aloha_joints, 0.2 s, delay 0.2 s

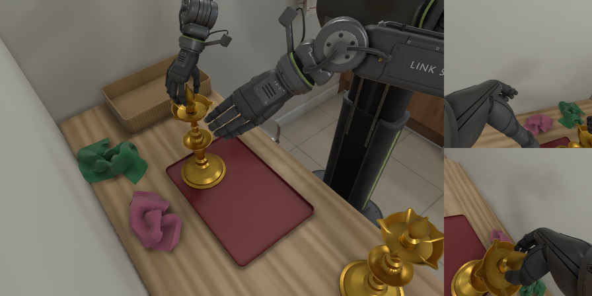R joints 118 51 -123 115 70 -49 56, 527 -174 1164, -2 -1 -100, 96 29 -2, 39, tips 12 14 105, 18 65 106, 3 66 105, -10 63 102, -23 65 92. L joints 107 49 -91 106 80 -50 84, 572 80 1320, 6 -64 -77, -100 -9 0, 81, tips 13 10 103, 18 -89 104, 3 -90 105, -11 -90 102, -24 -88 86. Torso joints 881. Base. Camera 815 431 1696, -34 -57 -75, -80 59 -8
[1.859, 0.859, -1.596, 1.856, 1.394, -0.867, 1.471, 1.00, 0.013, 0.010, 0.103, 0.018, -0.089, 0.104, 0.003, -0.090, 0.105, -0.011, -0.090, 0.102, -0.024, -0.088, 0.086, 2.053, 0.889, -2.154, 2.015, 1.227, -0.850, 0.983, 0.49, 0.012, 0.014, 0.105, 0.018, 0.065, 0.106, 0.003, 0.066, 0.105, -0.010, 0.063, 0.102, -0.023, 0.065, 0.092, 0.881, 0.000, 0.000, 0.000]

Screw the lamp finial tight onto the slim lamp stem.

[1.858, 0.858, -1.596, 1.853, 1.395, -0.867, 1.470, 1.00, 0.013, 0.010, 0.103, 0.018, -0.089, 0.104, 0.003, -0.089, 0.105, -0.011, -0.090, 0.102, -0.024, -0.088, 0.086, 1.843, 0.938, -1.930, 1.710, 2.078, -0.861, -0.636, 0.48, 0.013, 0.014, 0.105, 0.018, 0.064, 0.106, 0.004, 0.065, 0.105, -0.010, 0.065, 0.102, -0.023, 0.067, 0.092, 0.881, 0.000, 0.000, 0.000]
